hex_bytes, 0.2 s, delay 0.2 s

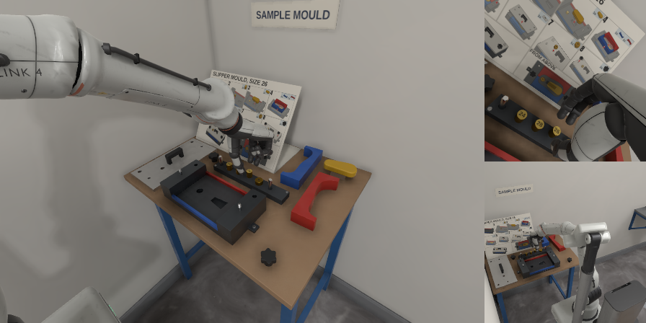R -10 448 596, 0 100 -1, 64 0 77, 38, tips 21 37 177, 33 96 178, 9 96 178, -14 57 94, -30 55 85. Base. Camera 525, -4 59 81, 100 6 0

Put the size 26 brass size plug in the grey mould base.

7FC8198A580F8017FFCC87FF8288008007E58008007E1800800800800800800800800800800
